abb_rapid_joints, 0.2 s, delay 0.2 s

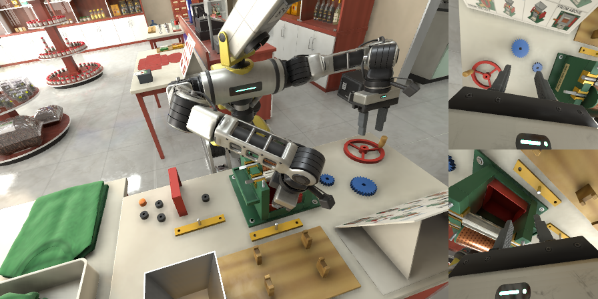R joints 107 0 -120 60 -44 92 -4, 444 -9 150, -40 -5 -92, 74 -61 -29, 44. L joints 129 83 -107 128 -82 96 48, 344 327 233, 20 1 -98, 4 -100 0, 50. Torso joints 380. Base. Camera 809 -192 661, -77 10 -63, 21 97 -11
T_ROB_R: MoveAbsJ [106.7,0.2,-119.9,60.3,-43.5,91.7,-3.7], vmax, fine, tool0;
T_ROB_R: g_MoveTo 43.9;
T_ROB_L: MoveAbsJ [128.9,83.0,-107.5,128.4,-81.9,95.7,47.5], vmax, fine, tool0;
T_ROB_L: g_MoveTo 50.1;
Set_torso [379.9];
Set_base [0.0,0.0,0.0];

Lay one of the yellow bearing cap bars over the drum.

T_ROB_R: MoveAbsJ [103.0,-4.9,-127.0,59.6,-51.2,85.0,7.1], vmax, fine, tool0;
T_ROB_L: MoveAbsJ [128.9,83.0,-107.4,128.4,-81.9,95.8,47.5], vmax, fine, tool0;
Set_base [-0.2,0.0,0.0];
